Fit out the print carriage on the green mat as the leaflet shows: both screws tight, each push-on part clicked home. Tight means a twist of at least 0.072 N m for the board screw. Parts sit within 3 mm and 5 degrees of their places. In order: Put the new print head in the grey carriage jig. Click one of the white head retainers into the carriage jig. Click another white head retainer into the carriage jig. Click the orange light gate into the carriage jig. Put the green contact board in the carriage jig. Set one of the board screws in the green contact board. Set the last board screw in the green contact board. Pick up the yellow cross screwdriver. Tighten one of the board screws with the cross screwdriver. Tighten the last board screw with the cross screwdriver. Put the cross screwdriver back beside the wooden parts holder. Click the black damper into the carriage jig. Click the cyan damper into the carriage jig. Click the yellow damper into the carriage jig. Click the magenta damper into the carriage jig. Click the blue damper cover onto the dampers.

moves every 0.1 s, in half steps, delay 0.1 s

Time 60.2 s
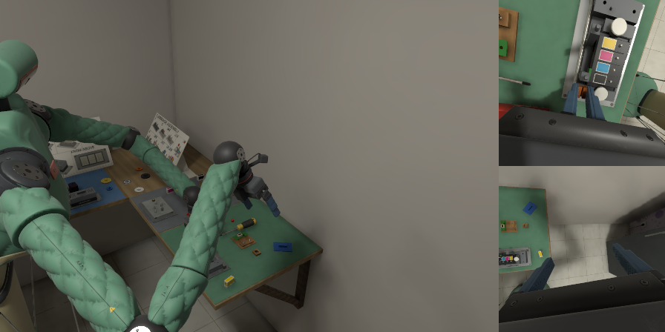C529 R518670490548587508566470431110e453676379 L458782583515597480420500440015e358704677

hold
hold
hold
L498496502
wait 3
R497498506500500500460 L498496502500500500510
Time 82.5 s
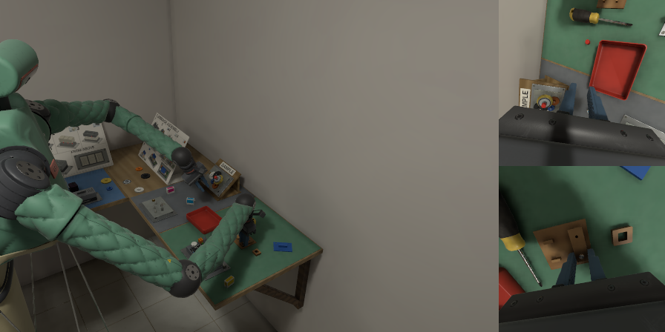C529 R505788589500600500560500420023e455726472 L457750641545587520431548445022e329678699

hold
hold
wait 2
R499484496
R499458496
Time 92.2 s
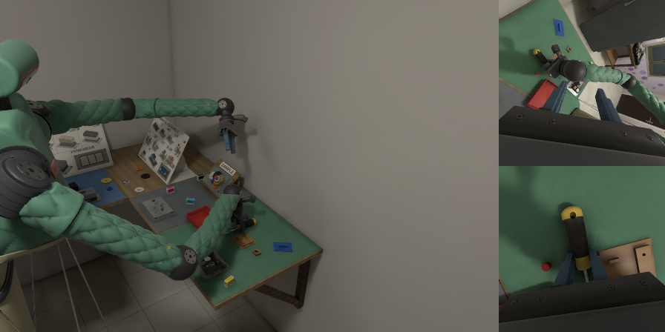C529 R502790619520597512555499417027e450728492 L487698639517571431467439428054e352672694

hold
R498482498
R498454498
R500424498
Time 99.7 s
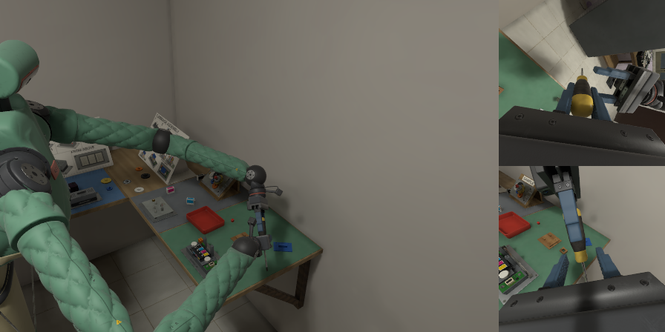C529 R522734533531547583592464486052e444695379 L522733543515574434469440426029e404690645

R472464446500500502500 L417484518536478523500
R482476468 L406492520542476527500
R491488486 L404498522544474525500
L404504520544472523500
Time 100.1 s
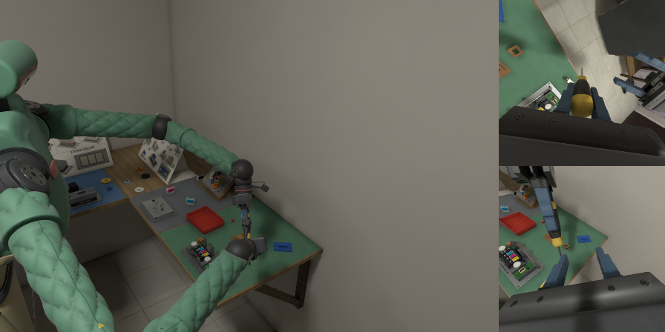C529 R518728523531547583592464486052e439685369 L505731547511590457490458410029e403676654

L402506522545470521500
L408514521543470519500
L411526519542472516500
L432538513532480512500
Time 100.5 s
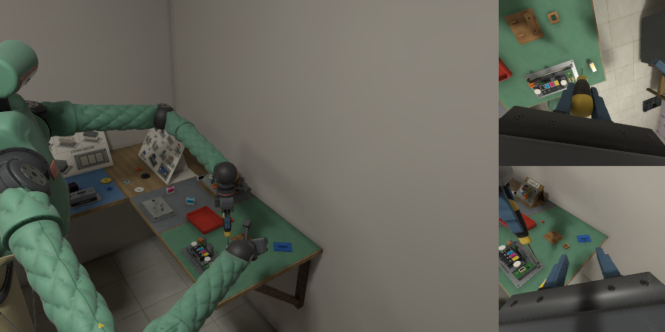C529 R518729523531547583593465486052e439685368 L488733550505599484512484402029e405664656

L460548508517488507500
L485538503506474503500e510520482
L495518503502440500500
L496502501500412500500
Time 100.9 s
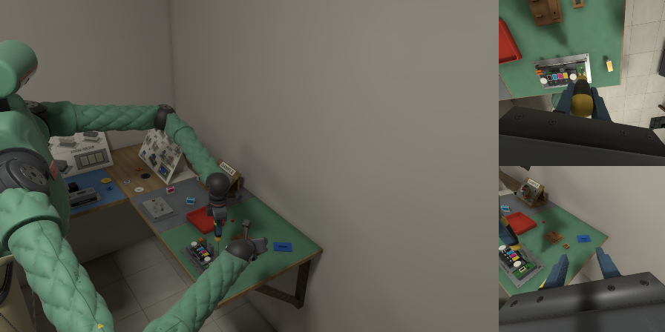C529 R518728523531547583592465486052e439685368 L479742552500600500532500405029e407664654

L496498501500400500500
L496496499500400500500
L498496500500402500500e502526488
L496498499500422500500
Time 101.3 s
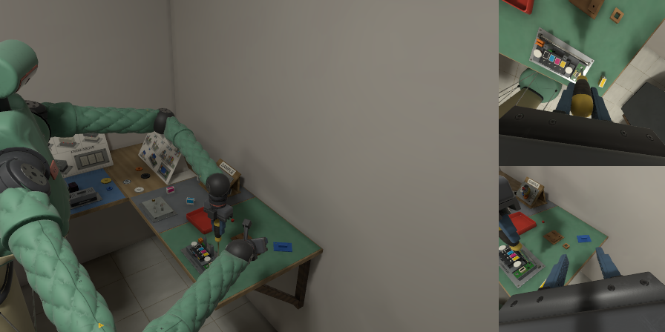C529 R518728523531547583592465486052e439685368 L479742552500600500580500440029e406669654

L498496502500458500500
hold
hold
hold
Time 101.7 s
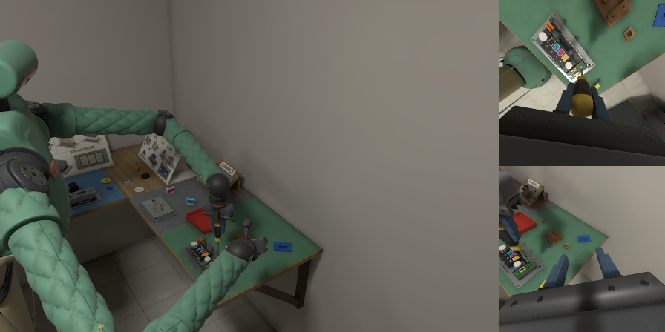C529 R518728523531547583592465486052e439685368 L479742552500600500596500473029e405671654

hold
hold
hold
R496494501
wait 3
L496502501
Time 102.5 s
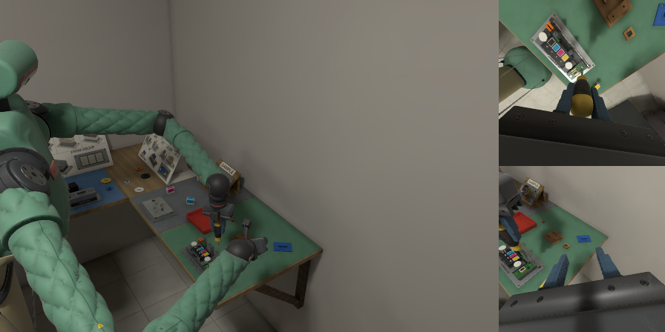C529 R518728523531547583592465486052e439685368 L479742552500600500596500473029e405671654

L493508503500502500500
L493508503500516500500
L496506501500530500500
L498504500500536500500
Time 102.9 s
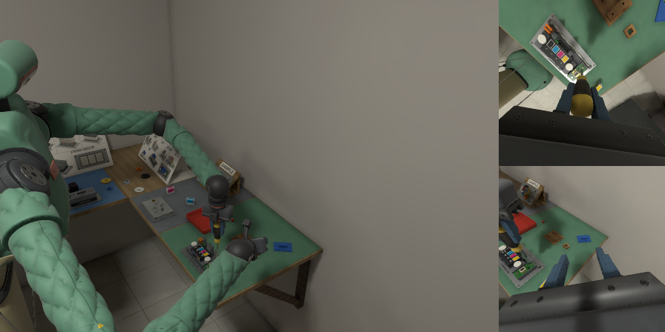C529 R518728523531547583592465486052e439685368 L479744552500600500594500466029e405672654

L498504500500542500500
L496502499500566500500
L496502501498592500500e512482492
L496502501498604500500
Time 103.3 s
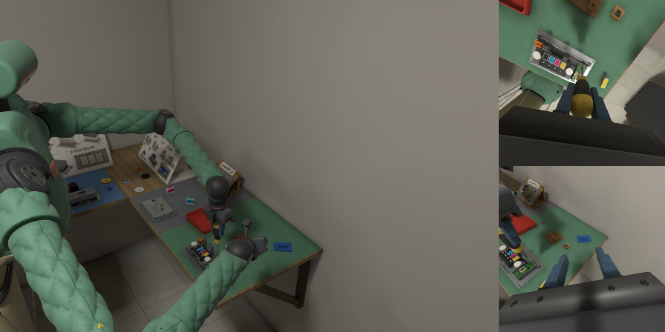C529 R518728523531547583592465486052e439685368 L479745552500600501573500432029e406670653

L498502502498608500500
L496502499500608500500
L496502499500606500500
L496502499498608500500
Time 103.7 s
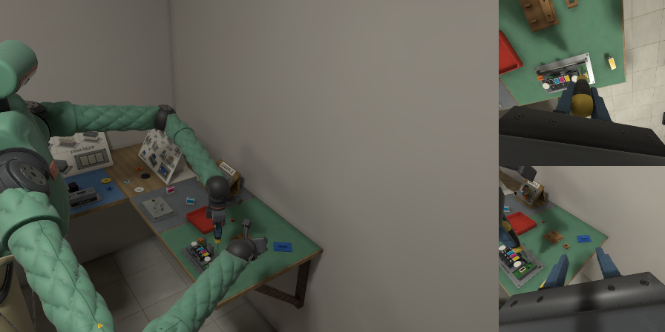C529 R518728523531547583592465486052e439685368 L479745552500600501506501400029e407665653

L496502501498604500500e510488490
L496502499498578500500
L496502499498554500500
L496502499498540500500
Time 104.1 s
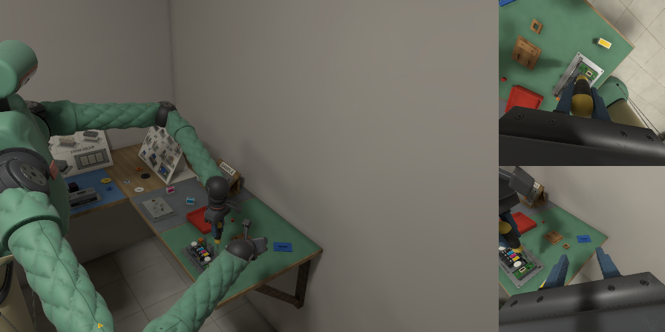C529 R518728523531547583592465486052e439685368 L479745552500600501445501416029e408660653

L496502499498536502500
L496502499498534502500
L496502501498536502500
L496502501498536500500
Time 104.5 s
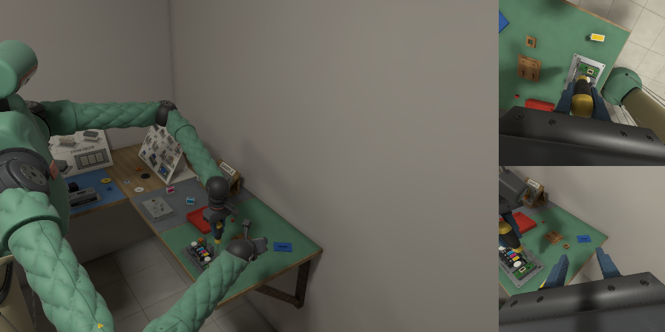C529 R518728523531547583592465486052e439685368 L479745552500600501425501434029e409659653

L496502499498534500500
L496502499498536500500
L496502499498536500500
L496502501498534500500
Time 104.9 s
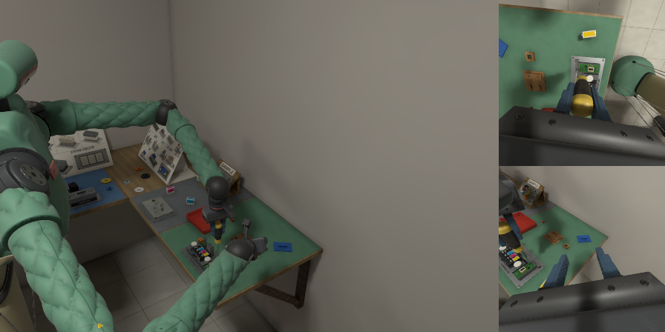C529 R518728523531547583592465486052e439685368 L479745552500600501410501456029e409658653

L496502499498540502500e508498489
L496502499498564502500
L496502499498590500500
L494502499498604500500
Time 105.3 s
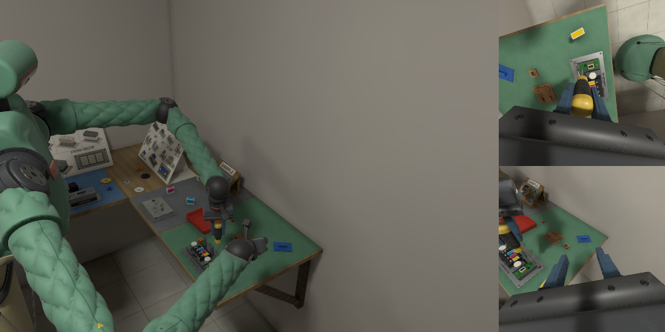C529 R518728523531547583592465486052e439685368 L479745552500600501401500484029e410656652

L496502499498608502500
L496502499500608502500
L496502499500608502500
L494502499498610500500e508494489
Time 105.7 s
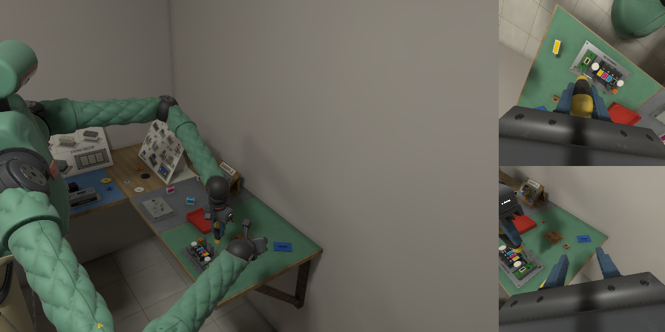C529 R518728523531547583592465486052e439685368 L479745552500600501423500563029e410653652

L494502501498608502500
L496502501500606502500
L496502499500606502500
L496502499500606502500
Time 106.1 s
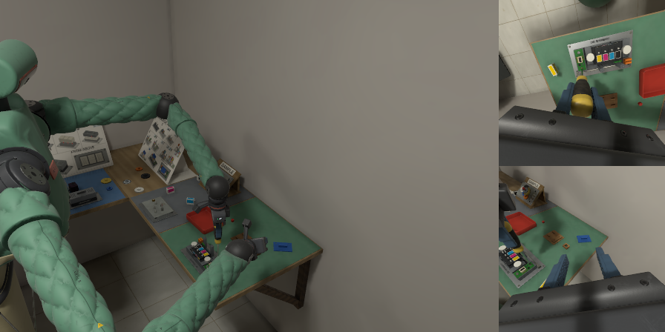C529 R518728523531547583592465486052e439685368 L479745552500600500488500599029e411650652

L494500501500600500500
L494494501498550500500
L496488501498490500500
L496486501500436502500e505502493
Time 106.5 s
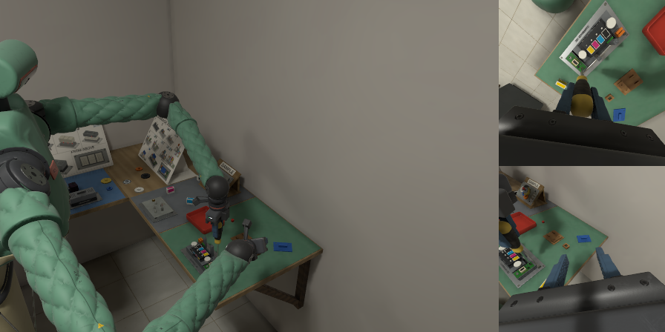C529 R518728523531547583592465486052e439685368 L479745552501600500537500593029e411648651

L496490501500402502500
L498496502500388500500
L498496502500386500500
R495498503 L498496502500384500500
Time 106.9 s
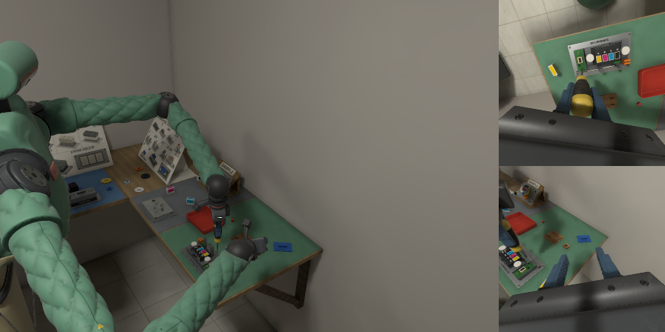C529 R518728523531547583592465486052e439685368 L479744552500600500469500595029e411649652

L498496500500384498500
L496498501500382498500e503518493
L496498499498384500500
L498496502498384500500
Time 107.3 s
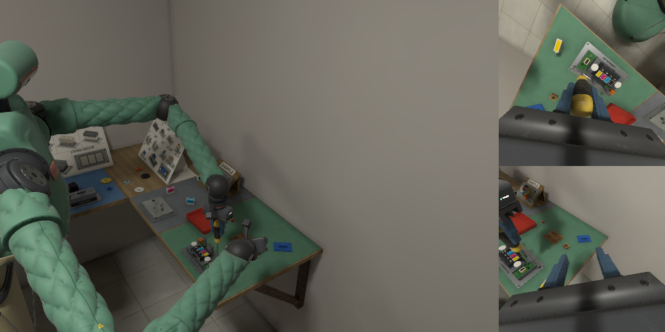C529 R518728523531547583592465486052e439685368 L479744552500600500409500541029e410652652

L498498502500384500500
L498498502500386500500
L496498499500386500500
L496496501500416500500e503514493
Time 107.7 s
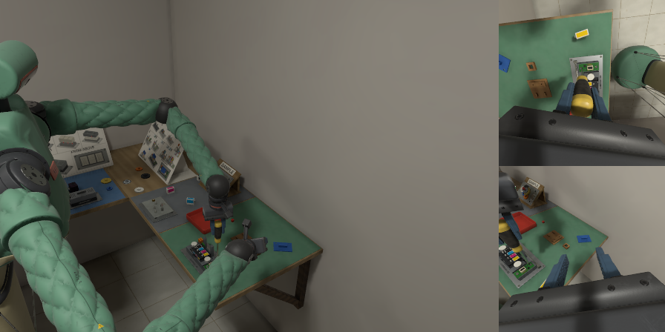C529 R518728523531547583592465486052e439685368 L479744552500600500408500461029e409656653

L496496501500442500500
L498496502500458498500
L498498502500462498500
L498498502500462500500
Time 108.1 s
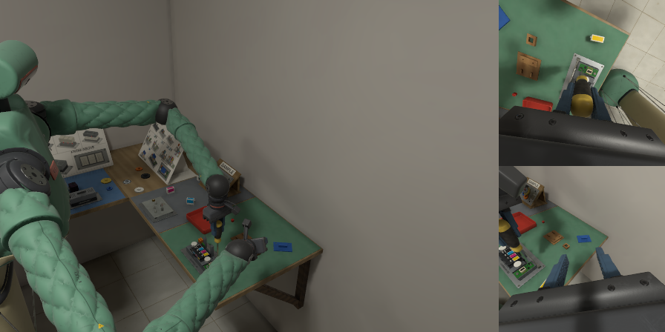C529 R518728523531547583592465486052e439685368 L479744552500600500430500428029e409657653

L496498501500458500500
L496496499500434500500
L498496502500408500500
L498496502500416500500
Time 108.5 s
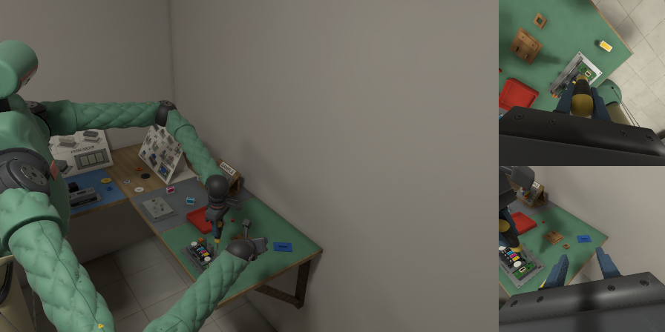C529 R518728523531547583592465486052e439685368 L479744552500600500467500406029e408659654

L496496501500442500500
L496496499500458500500
L498496500500462500500e506510489
L498498502500464500500
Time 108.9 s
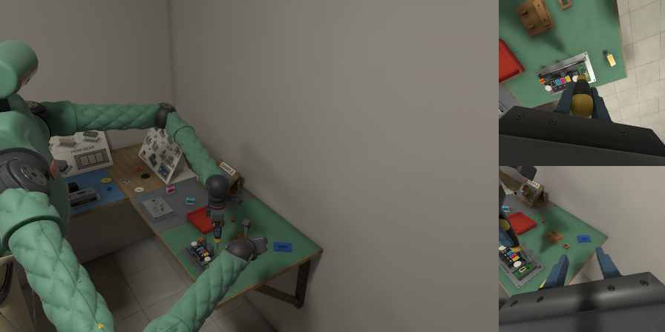C529 R518728523531547583592465486052e439685368 L479744552500600500509500400029e407663654

L498496502500460500500
L496496501500436500500
L498496502500406498500
L496498501500390498500e500526492
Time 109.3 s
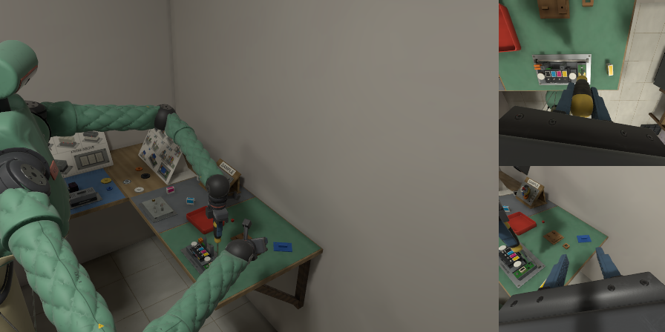C529 R518728523531547583592465486052e439685368 L479744552500600500547500412029e407664654

L496498499500386500500
L498502500500410500500
L498510500500438500500
L496510501500468500500
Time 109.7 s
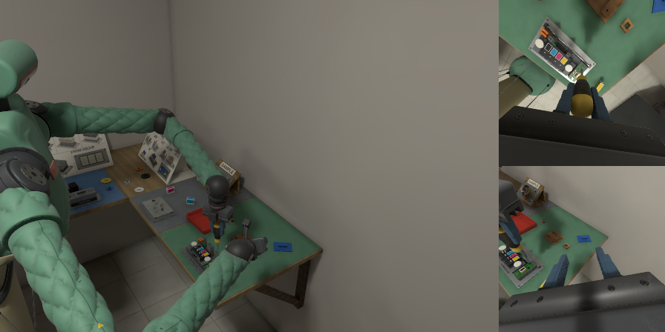C529 R518728523531547583592465486052e439685368 L479745552500600500593500464029e406669654

hold
L496502501
hold
L498502502500504500500
L498502502500538500500
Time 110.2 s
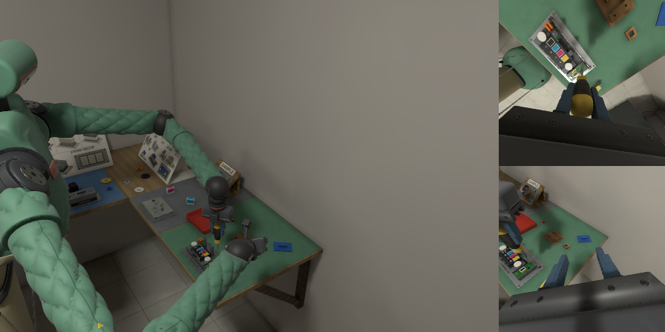C529 R518728523531547583592465486052e439685368 L479745552500600500596500473029e405671654

L496502501500580500500e512484492
L496502501500608500500
L496502501500616500500
L496502499500618500500
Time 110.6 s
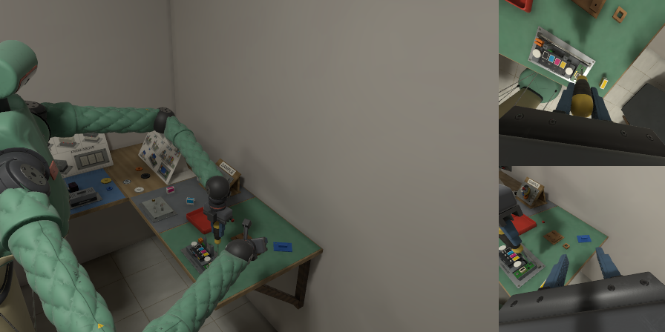C529 R518728523531547583592465486052e439685368 L479745552500600500574500433029e406667654

L496502499500614500500e512480490
L496502499498618500500
L496502501498618500500
L496502501498614500500
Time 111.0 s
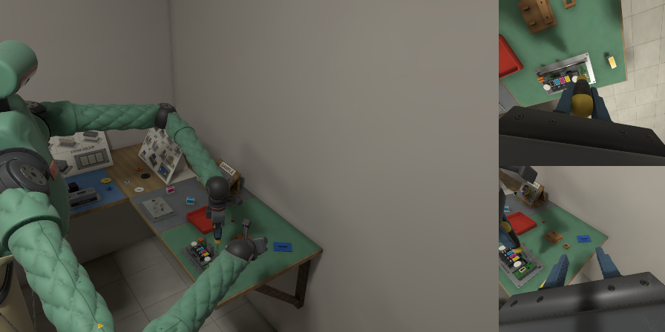C529 R518728523531547583592465486052e439685368 L479745552500600501501501400029e408662653

L496502499498616500500
L496502499498618500500e510486490
L496502499498616500500
L496502499498592500500
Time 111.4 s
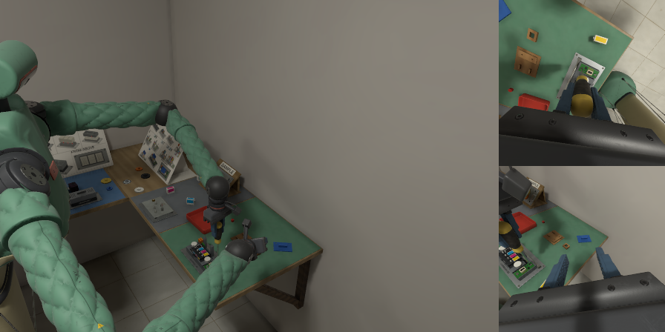C529 R518728523531547583592465486052e439685368 L479745552500600501428501431029e409658653

L496502499498562500500
L496502499498546500500
L496502499498542500500
L496502499498540500500
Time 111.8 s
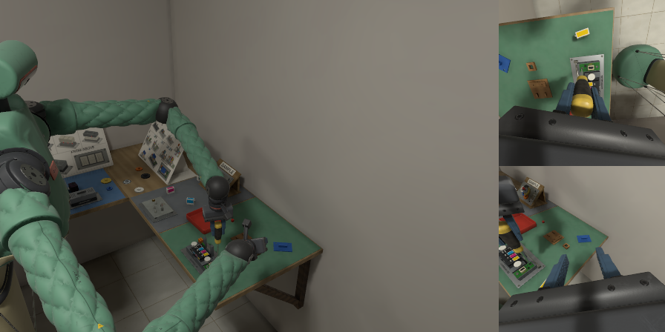C529 R518728523531547583592465486052e439685368 L479745552500600501404501474029e410655652

L496502499498542500500
L496502499498564500500
L496502499498594502500e508494489
L496502499498612502500
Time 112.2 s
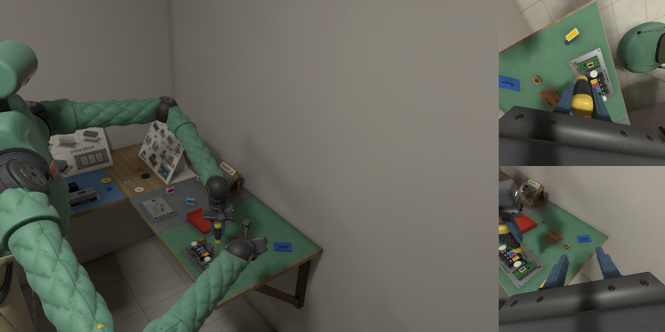C529 R518728523531547583592465486052e439685368 L479745552500600501400500507029e410654652

L494502499500618500500
L494502499500614500500
L496502499500618502500
L496504501500616502500
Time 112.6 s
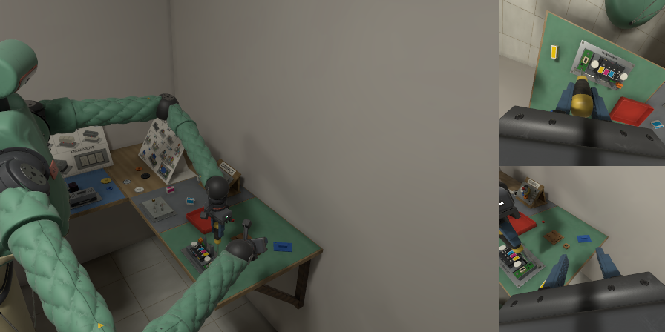C529 R518728523531547583592465486052e439685368 L479745552501600501435500576029e411651652

L496504501500614502500e508496489
L494504501500616500500
L494502501500614500500
L496496501
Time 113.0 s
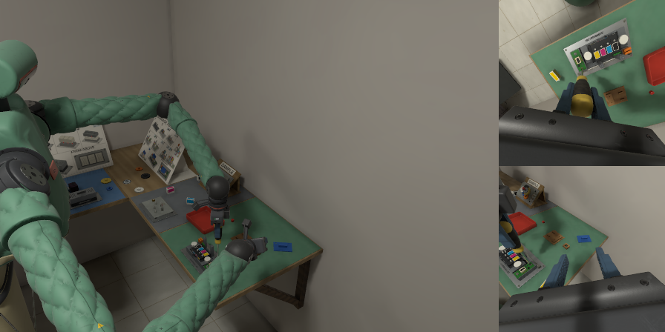C529 R518728523531547583592465486052e439685368 L479745552501600500511499599029e411648651

L498490502500506502500
L496488501500448502500e506506491
L496490501500408500500e506508491
L496494501500388500500e503514494
